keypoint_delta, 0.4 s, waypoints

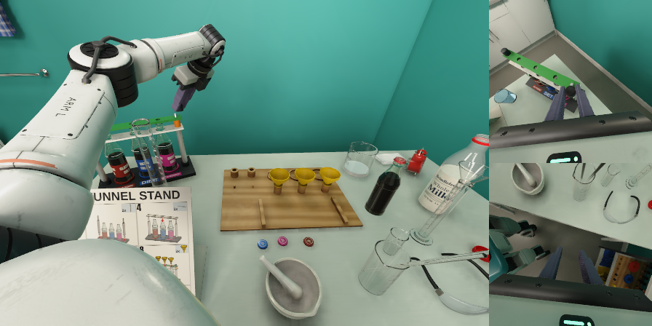R 350 337 1, -4 98 20, 98 0 18, 42. L -231 245 704, -55 77 31, 50 1 87, 25. Base. Head 44 35. Camera 533, 0 57 82, 100 0 0

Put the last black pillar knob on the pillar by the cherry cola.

R500500500 L476500519492498492504499511 E500500
